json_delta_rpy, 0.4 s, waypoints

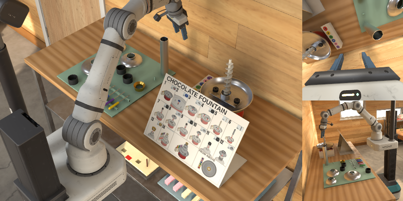R 746 146 304, 24 -6 -97, 27 96 0, 58. Base. Camera -453 -906 1384, 50 53 -68, 71 -71 -3

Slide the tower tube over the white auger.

{"arm": {"position": {"x": 2.5, "y": 107.2, "z": -52.3}, "rotation": {"roll": -0.8, "pitch": -2.1, "yaw": 5.7}}}
